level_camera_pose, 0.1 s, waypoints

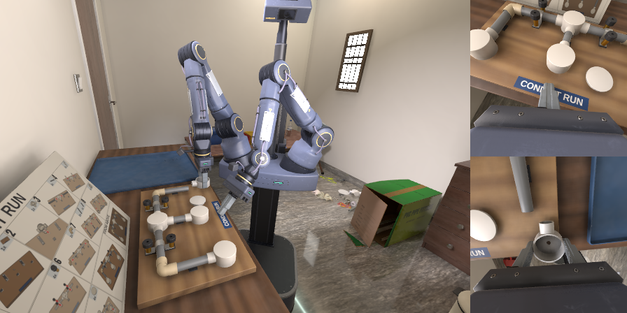R -122 439 815, 1 100 0, -37 0 93, 59. L -28 442 612, -56 73 -39, -58 -1 82, 0. Base. Camera 478, 1 36 93, 100 -4 0
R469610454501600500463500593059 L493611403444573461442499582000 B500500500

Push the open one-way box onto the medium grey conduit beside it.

R470609450500600500463500593049 L494615404448577463442500582000
